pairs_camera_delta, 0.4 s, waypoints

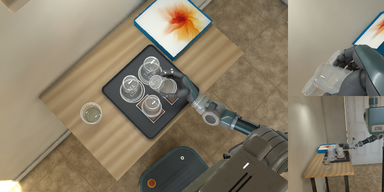R 70 -45 1158, -100 -2 1, 2 -99 10, 58, tips 15 9 124, 21 81 125, 4 83 125, -13 81 122, -28 86 109. Base. Camera 1224, 1 -23 -97

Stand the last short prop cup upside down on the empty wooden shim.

position x=+3 y=+1 z=+8 rotation rx=+1.2 ry=+0.2 rz=+0.0 grip=-15 thumb thumb_x=+0 thumb_y=+4 thumb_z=+0 index index_x=+0 index_y=-2 index_z=+0 middle middle_x=+0 middle_y=-1 middle_z=+0 ring ring_x=+0 ring_y=-1 ring_z=+0 little little_x=+0 little_y=+0 little_z=+0 | base forward=+0 left=+0 turn_left=+0.0
